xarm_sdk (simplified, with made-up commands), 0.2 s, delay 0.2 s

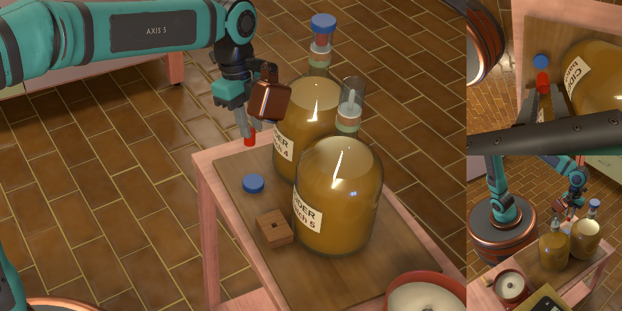R 621 -30 166, 2 -27 -96, 100 6 0, 22. Camera 9 -686 975, 46 54 -70, 75 -66 -1
arm.set_servo_cartesian([621.3, -30.3, 166.2, -180.0, 15.6, 93.6])
arm.set_gripper_position(172)

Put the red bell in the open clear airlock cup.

arm.set_servo_cartesian([629.6, -86.3, 274.9, -179.9, 16.5, 92.3])
arm.set_gripper_position(150)
